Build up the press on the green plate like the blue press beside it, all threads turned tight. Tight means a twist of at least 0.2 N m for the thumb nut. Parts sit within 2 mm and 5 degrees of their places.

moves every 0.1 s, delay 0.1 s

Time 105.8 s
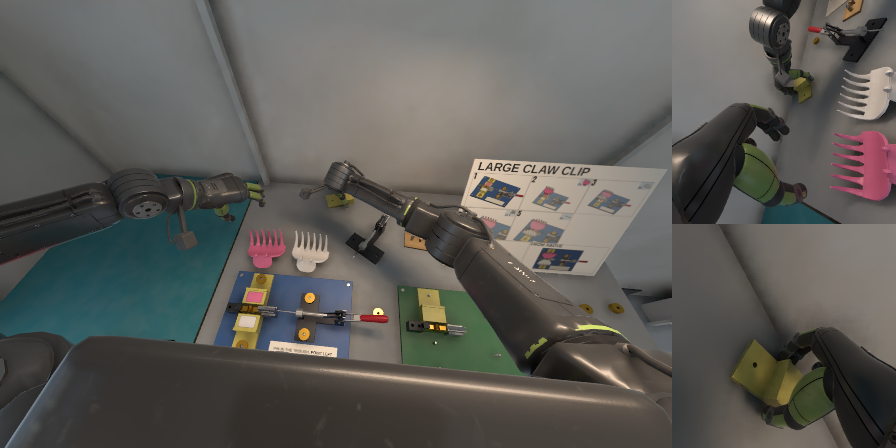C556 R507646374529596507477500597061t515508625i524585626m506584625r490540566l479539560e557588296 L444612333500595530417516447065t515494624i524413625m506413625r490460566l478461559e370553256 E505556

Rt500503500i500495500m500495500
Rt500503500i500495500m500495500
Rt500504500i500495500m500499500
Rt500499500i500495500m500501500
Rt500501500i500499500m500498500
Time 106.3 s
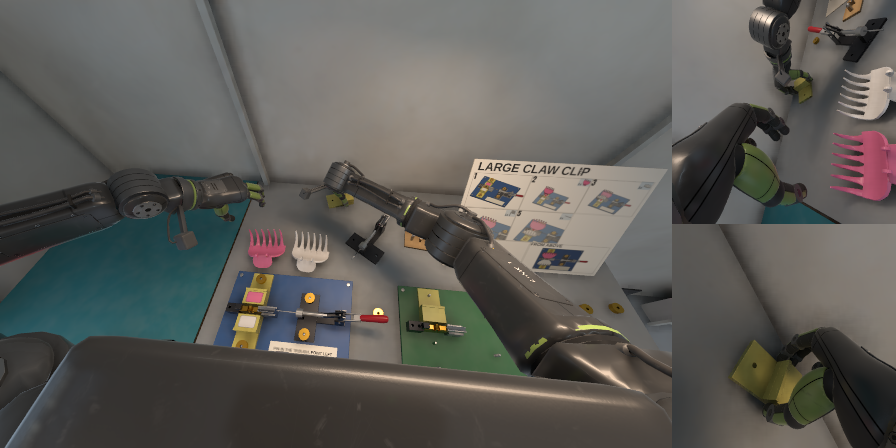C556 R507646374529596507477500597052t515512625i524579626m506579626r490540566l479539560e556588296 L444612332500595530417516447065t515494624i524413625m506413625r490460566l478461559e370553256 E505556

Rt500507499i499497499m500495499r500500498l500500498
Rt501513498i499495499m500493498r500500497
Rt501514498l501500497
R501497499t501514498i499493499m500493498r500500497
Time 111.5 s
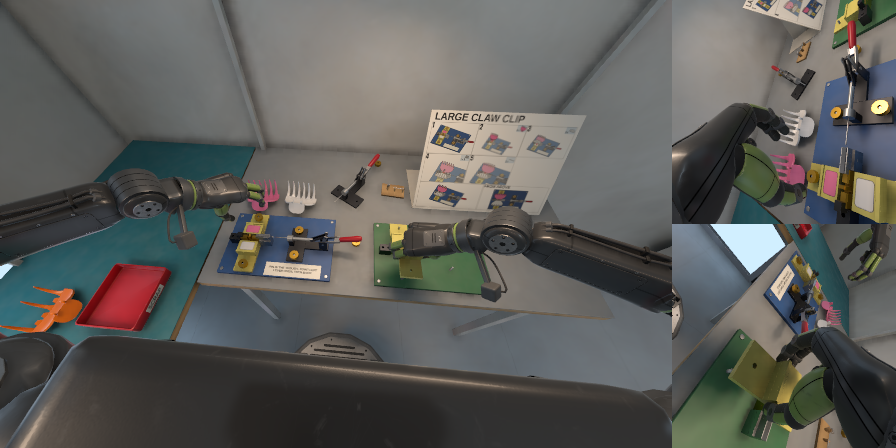C556 R547629309503596529400500509049t515513625i524577625m507577626r490542556l478542551e629568251 L444612333500595530417516447065t515494624i524413625m506413625r490460566l478461559e369553256 E505556

R499514500501499500500
R500506499
R500502499
hold
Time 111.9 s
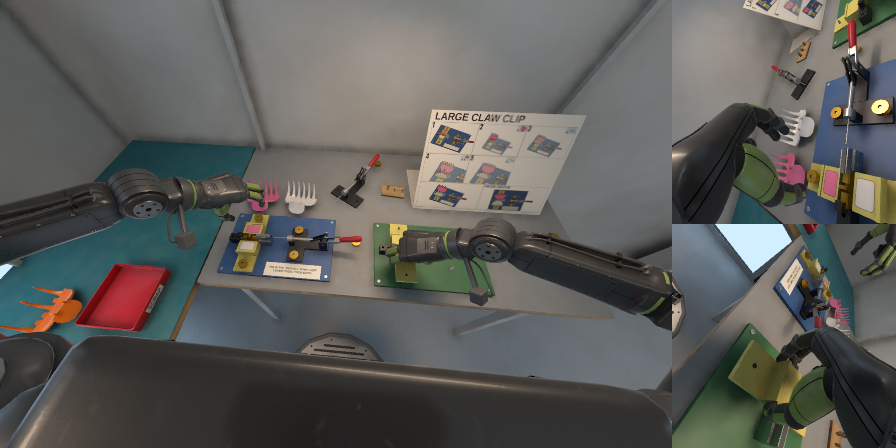C556 R547636310502596529400500509049t515513625i524577625m507577626r490542556l478542551e628571252 L444612333500595530417516447065t515494624i524413625m506413625r490460566l478461559e369553256 E505556

hold
hold
R500501501
R499503502501500499500
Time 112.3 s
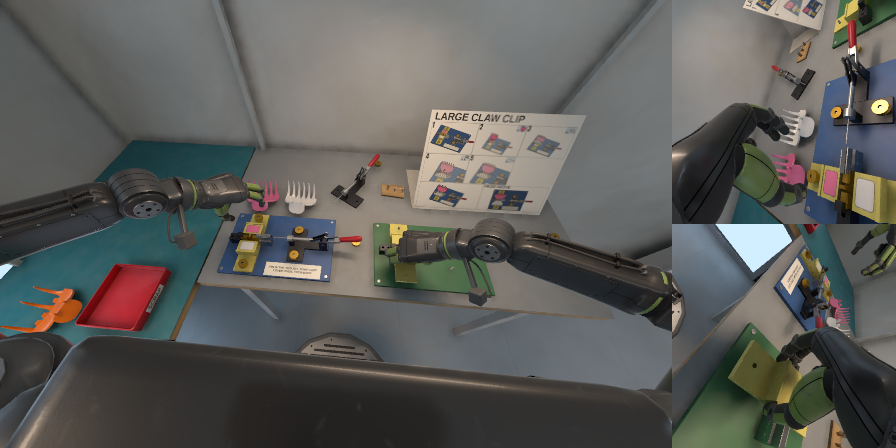C556 R547636310502596530400500509049t515513625i524577625m507577626r490542556l478542551e628571252 L444612333500595530417516447065t515494624i524413625m506413625r490460566l478461559e369553256 E505556

R499504501
R499503499
R500502499
R500502499
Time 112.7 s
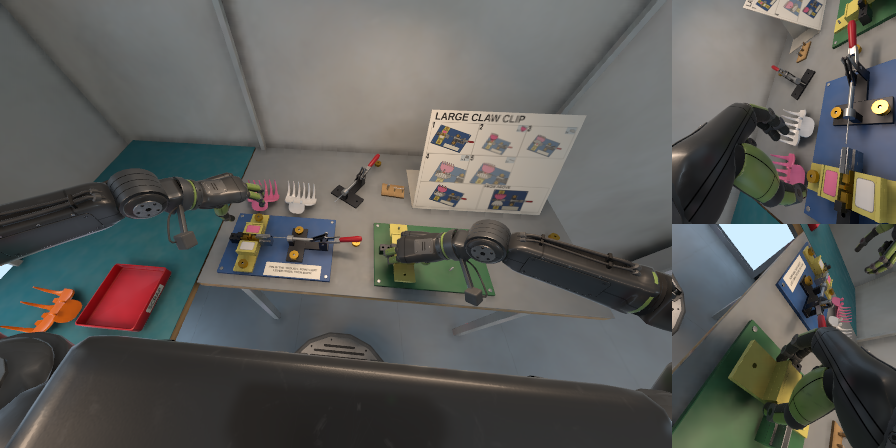C556 R546638311503595530400501508049t515513625i524577625m507577626r490542556l478542551e627572253 L444612333500595530417516447065t515494624i524413625m506413625r490460566l478461559e369553256 E505556

R501505499
R501508499
R500510499
R500509499
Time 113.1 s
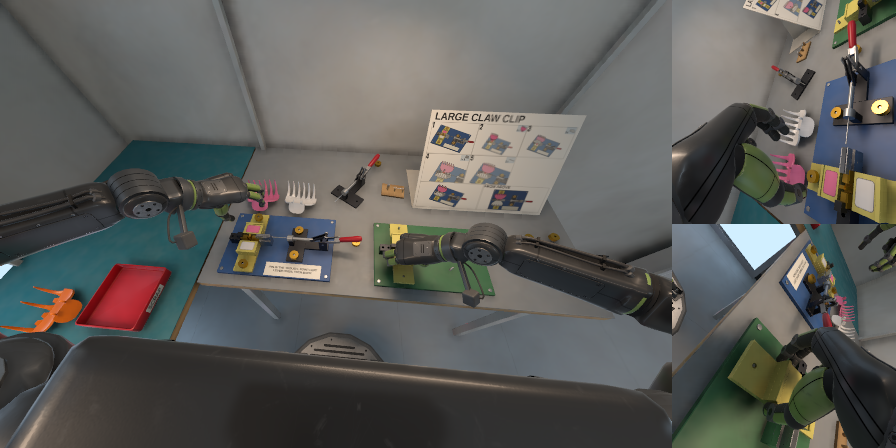C556 R546641311503595530400501509049t515513625i524577625m507577626r490542556l478542551e627573253 L444612333500595530417516447065t515494624i524413625m506413625r490460566l478461559e369553256 E505556

R500506499
R500503499
hold
hold
Rt501507500i500497500m499496499
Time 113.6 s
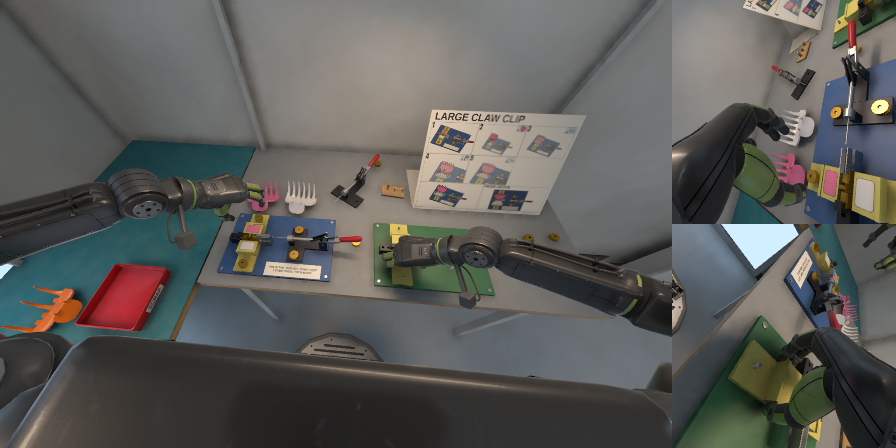C556 R546644311503595530400501509051t515512625i524577625m506577625r490542556l478542551e626575253 L444612333500595530417516447065t515494624i524413625m506413625r490460566l478461559e369553256 E505556

Rt501500500i500500501m500499500
Rt500498500i500502500m500502500
Rt500496500i500504500m500504500
Rt500493500i500509500m500511500r500499502l500499501
Rt500494500i500508500m500509500r500497503l500499504
Rt500498500m500505500r500499506l500499503
Rt500501500r500499504l501499506
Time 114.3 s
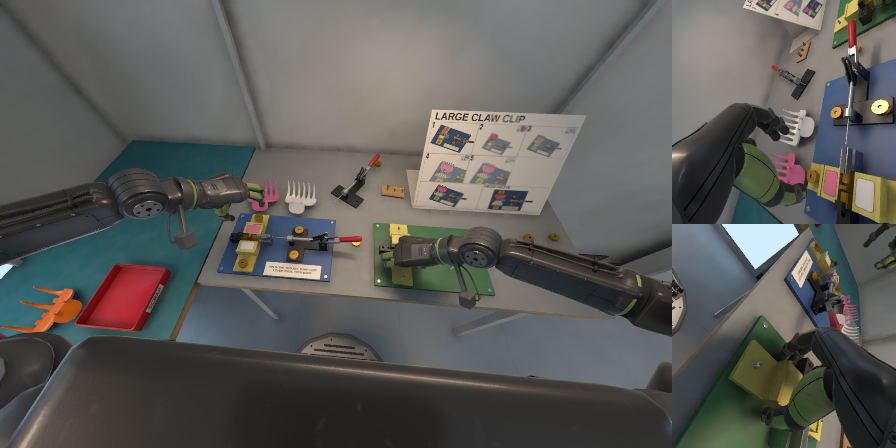C556 R546644311503595530400501508066t515505625i524585626m506586626r490541558l478541553e626575253 L444612333500595530417516447065t515494624i524413625m506413625r490460566l478461559e369553256 E505556

R500494499r500500503l501499504
R501485499r500500502l501499504
R498473506500501501500t500501500r500500502
R492463518501504503500r500500502
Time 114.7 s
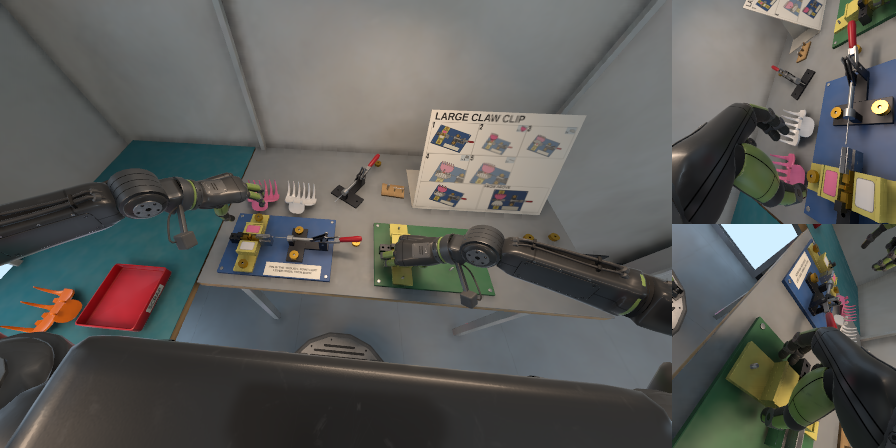C556 R546642311503595530400501509066t515506625i524587625m506587626r490540563l479539558e627574253 L444612333500595530417516447065t515494624i524413625m506413625r490460566l478461559e369553256 E505556

R486463533501507505500r500500502
R481471546501509507500r500500502
R477480553501511508500e480508534
R476485556501512509500e476508536
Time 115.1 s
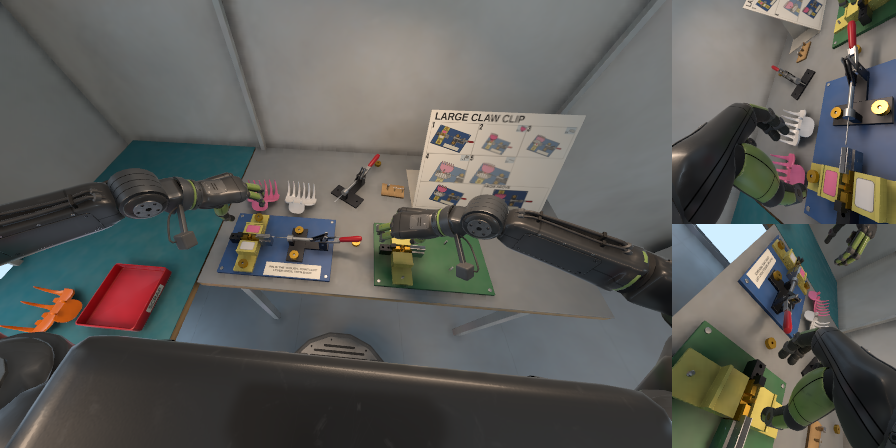C556 R541627324499595531402494517065t515507625i524587625m506587626r490540565l479539559e623573261 L444612333499595530417516447065t515494624i524413625m506413625r490460566l478461559e369553257 E505556

R476488557499513509500
R476493557496513508500
R476498557494513507500
R476503558492513507500
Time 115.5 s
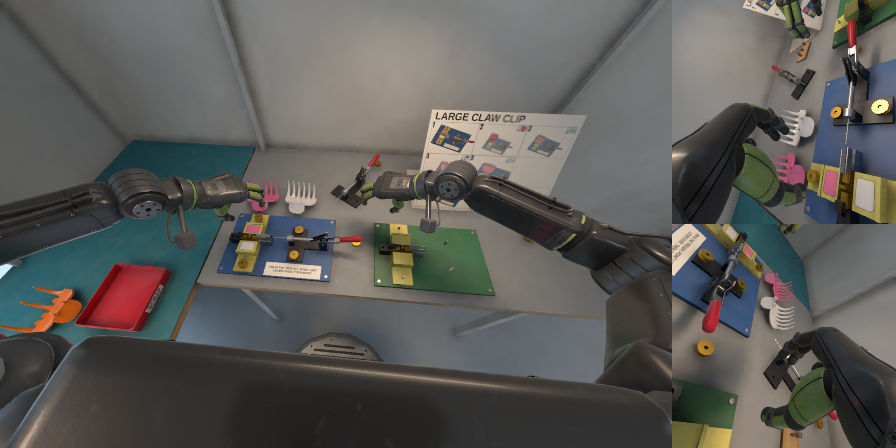C556 R531623346494595530407483533065t515507625i524587625m506587626r490540566l479539559e611577277 L444612333499595530417516447065t515494624i524413625m506413625r490460566l478461559e369553256 E505556

R477507557491512506500
R478509555490511505500
R481509546491510504500
R487506531494508503500
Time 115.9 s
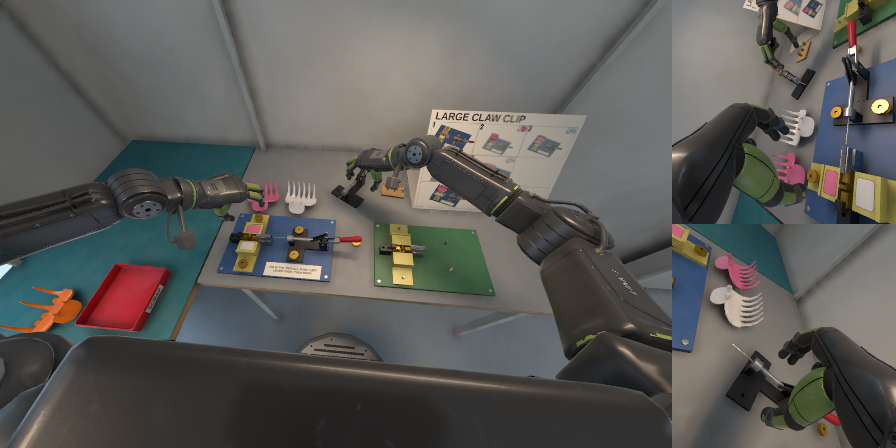C556 R519625373488598516418481554065t515507625i524587625m506587626r490540566l479539559e590579293 L444612333499595530417516447065t515494624i524413625m506413625r490460566l478461559e369553256 E505556

R494504517497505501500
R499502507
R501500502
hold
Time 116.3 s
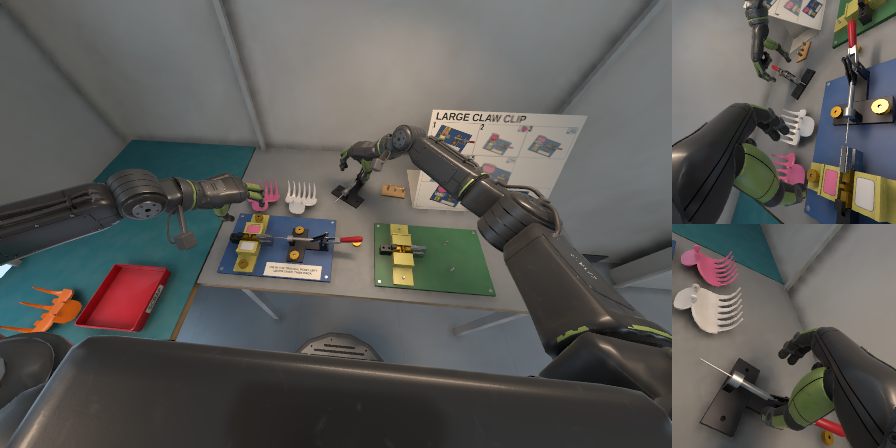C556 R515627382487599510423483561065t515507625i524587625m506587626r490540566l479539559e577578298 L444612332500595530417516447065t515494624i524413625m506413625r490460566l478461559e370553256 E505556

hold
hold
hold
hold
R501502499t500510500i499489500m500489500
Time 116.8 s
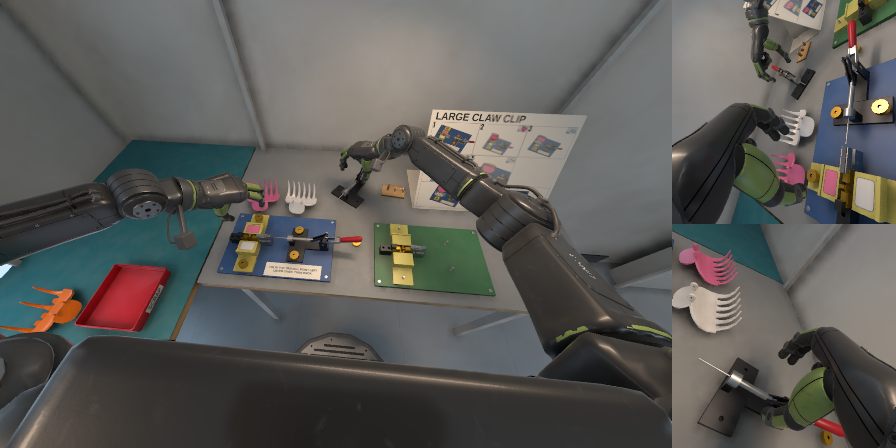C556 R515627383487599511423483561065t515507625i524587625m506587626r490540566l479539559e577578298 L444612332500595530417516447065t515494624i524413625m506413625r490460566l478461559e370553256 E505556

R501505499t500511500i499488500m500488500
R500507499t500510500i500488500m500488500
R500507499500501501500t500510500i500489500m500489500
R500508498t500510500i500495500m500494500
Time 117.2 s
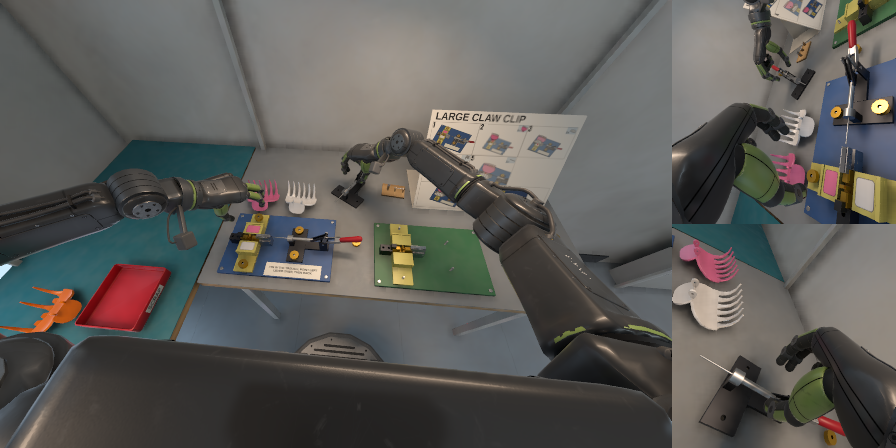C556 R515630383487599511423483561044t515516625i523576626m506576626r490540566l479539559e576579298 L444612332500595530417516447065t515494624i524413625m506413625r490460566l478461559e370553256 E505556

R501509498t500504500i500495500m500495500
R501513499t500503499i500496499m500496499
R501517499t500502500i500498500m500498500
R500517499t500505499i500498500m500498499
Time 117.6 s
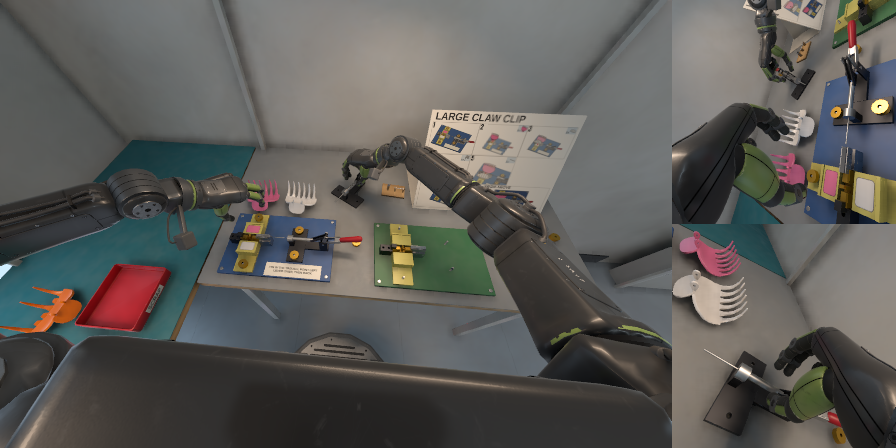C556 R515636383486598511423482562028t515524624i524567625m506567625r490540566l479539559e574582297 L444612332500595530417516447065t515494624i524413625m506413625r490460566l478461559e370553256 E505556

R501514499t500501500i500501500m500501500e492502501
R501507498
hold
hold
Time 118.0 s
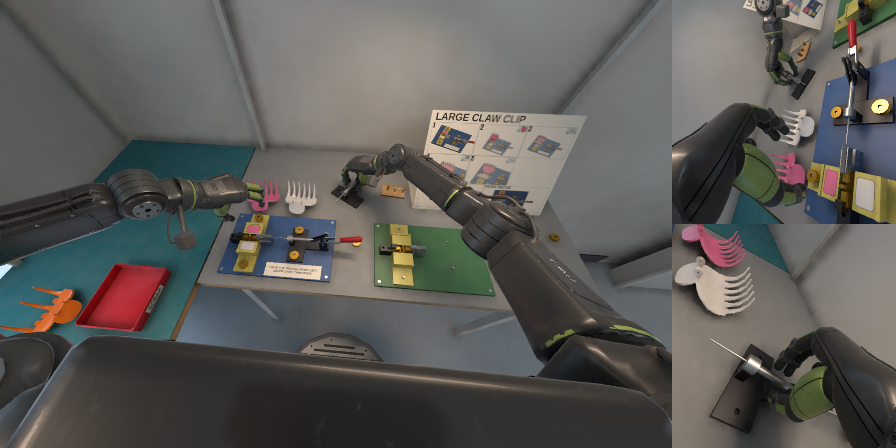C556 R515641383486598511423482562026t515526624i524568625m506567625r490540566l479539559e572583297 L444612332500595530417516447065t515494624i524413625m506413625r490460566l478461559e370553256 E505556

hold
Rt500504500i500496500m500495500
hold
Rt500504500i500496500m500495500
Rt500504500i500496500m500495500
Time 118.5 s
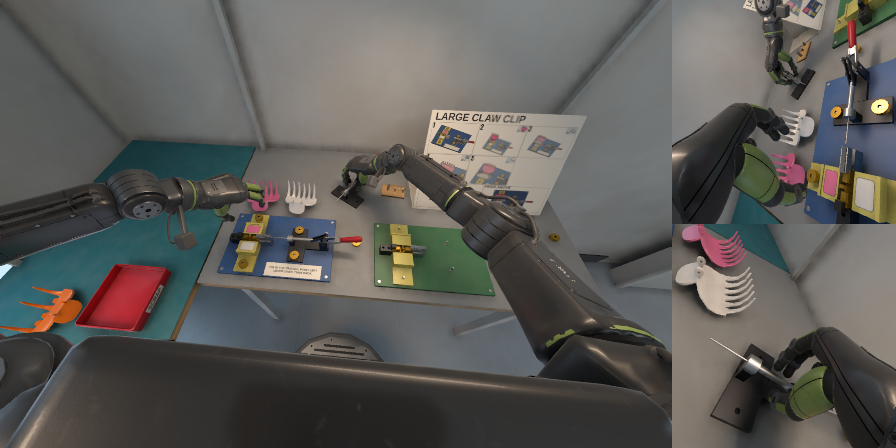C556 R515641383486598511423482562023t515528624i524566625m506565625r490540566l479539559e572583297 L444612332500595530417516447065t515494624i524413625m506413625r490460566l478461559e370553256 E505556

Ri500496500m500495500
Rt500504500i500496500m500495500
Rt500504500i500496500m500495500
Rt500504500i500496500m500495500
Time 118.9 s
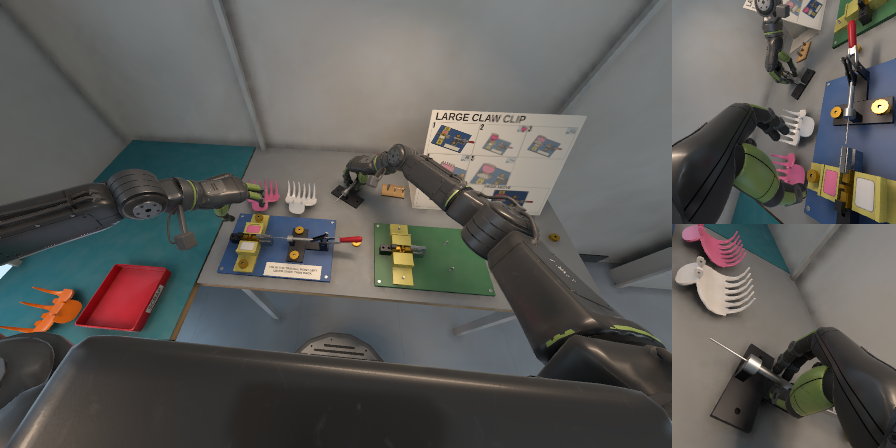C556 R515641383486598511423482562012t515533624i524560625m506558625r490540566l479539559e572583297 L444612332500595530417516447065t515494624i524413625m506413625r490460566l478461559e370553256 E505556

Rt500504500i500495500m500495500
Rt500499500i500495500m500500499
Ri500495500
Rt500506498i499499499m500496498
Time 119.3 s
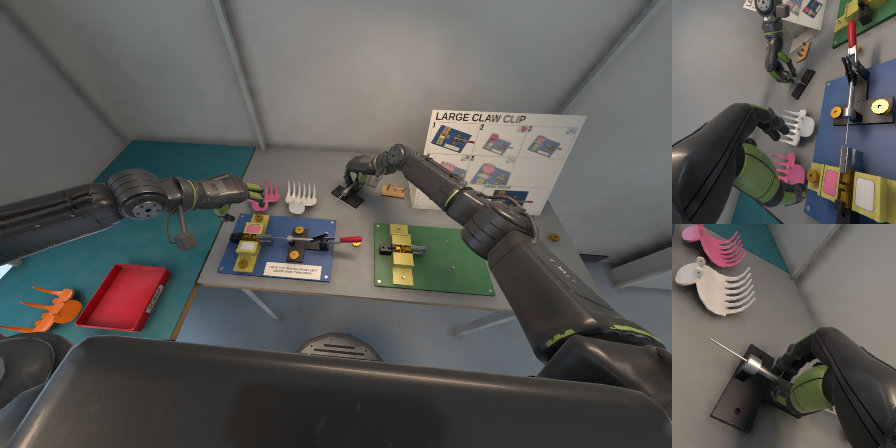C556 R515641383486598511423482562006t515535625i524556626m507555626r490540566l479539559e572583297 L444612332500595530417516447065t515494624i524413625m506413625r490460566l478461559e370553256 E505556

Rt501513496i499496497m499492497r500501498l500500498
Rt501518494i498493496m499489496r500500497
R501493499i498492497l501500497
R501483499r500500497
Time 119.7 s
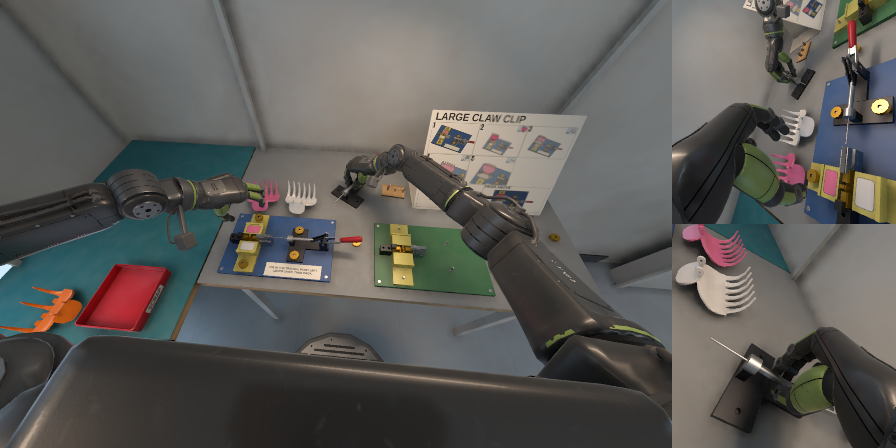C556 R515641383486598511423483562003t515537624i524555625m506554625r490541564l479539558e572584297 L444612332500595530417516447065t515494624i524413625m506413625r490460566l478461559e370553256 E505556

R501470498r500500497l501501497
R503458495500501500500t502516494r500500497
R508456486500503500500t501516494r500500497l500500498
R515464475500506500500m499491495r500500497l500500498
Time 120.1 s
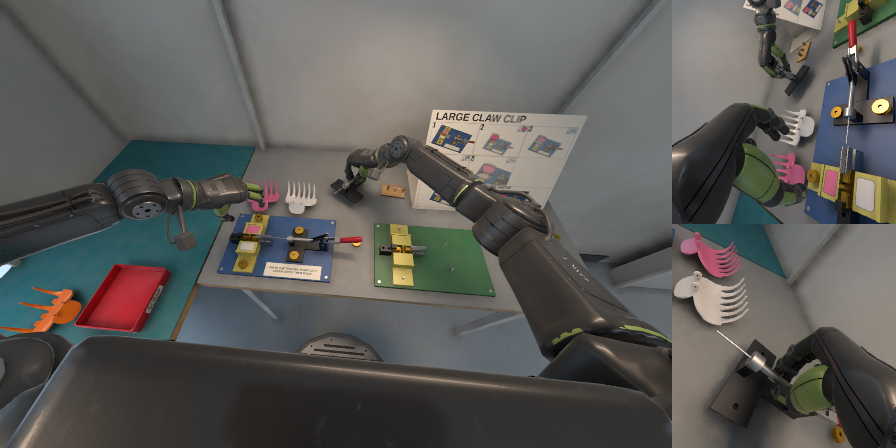C556 R516632382487599511424483562002t516537624i523554625m507554626r490540561l479540555e578580297 L444612332500595530417516447065t515494624i524413625m506413625r490460566l478461559e370553255 E505556

R520477465499508500500
R522486461499508500500
R522490460499509500500r500501498l500501498
R521492460499509500500
